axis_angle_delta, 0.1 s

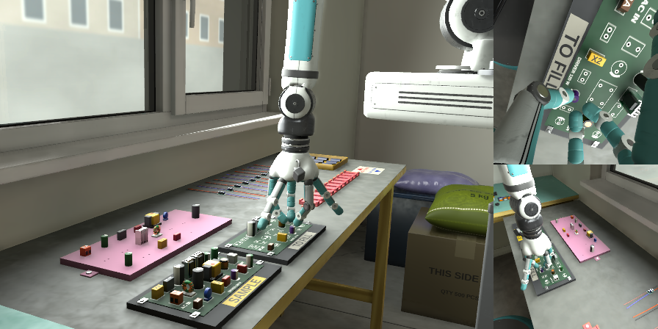R 355 147 34, 0 0 -100, 98 -21 0, 18, tips 0 -17 146, 110 -36 132, 10 14 146, -10 14 146, -108 -35 134. Camera -272 999 348, 66 -73 -18, -74 -67 3

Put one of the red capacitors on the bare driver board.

position: 1.0 1.7 1.6; rotation: -0.02 0.02 1.00 2.3; gripper: 1.8; thumb: 0.0 0.0 0.1; index: 0.2 -0.1 -0.2; middle: -0.1 0.0 0.0; ring: 0.0 0.0 0.0; little: -0.3 -0.1 -0.3
